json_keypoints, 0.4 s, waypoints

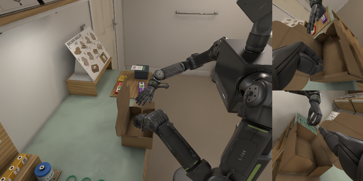R 453 -123 946, 15 44 -88, 36 81 46, 25, tips 46 87 63, 23 121 81, 3 129 85, -15 121 82, -34 103 71. L 458 82 969, 22 -7 -97, -37 92 -15, 5, tips 12 -29 104, 17 -46 106, 3 -48 106, -10 -51 102, -23 -50 92. Base. Camera 405 683 1599, 11 -82 -56, -99 -13 -1
{"right": {"points": [435.0, -175.6, 1051.9, 445.3, -141.0, 935.2, 461.7, -104.7, 956.2], "thumb": [45.9, 87.4, 63.0], "index": [22.9, 121.1, 81.0], "middle": [3.5, 128.9, 85.5], "ring": [-14.8, 121.3, 81.7], "little": [-33.9, 103.3, 71.3]}, "left": {"points": [431.3, 89.5, 1085.4, 453.5, 93.1, 966.9, 462.9, 70.1, 970.6], "thumb": [12.4, -29.1, 104.4], "index": [17.4, -45.5, 106.3], "middle": [3.3, -48.0, 105.6], "ring": [-10.3, -51.1, 101.9], "little": [-23.0, -50.4, 91.8]}, "base": [0.0, 0.0, 0.000]}

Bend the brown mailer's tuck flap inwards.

{"right": {"points": [405.2, -163.8, 1119.7, 427.6, -135.6, 1003.0, 453.0, -104.8, 1024.1], "thumb": [47.1, 87.3, 62.0], "index": [23.1, 122.3, 80.1], "middle": [4.0, 128.8, 85.6]}, "left": {"points": [441.1, 50.4, 1091.8, 438.3, 44.6, 971.6, 450.6, 28.9, 973.7], "thumb": [12.5, -36.1, 104.5], "index": [17.3, -41.3, 105.0], "middle": [3.3, -42.5, 105.1], "ring": [-10.3, -44.2, 101.9], "little": [-23.1, -44.4, 91.8]}, "base": [0.0, -0.1, 0.000]}
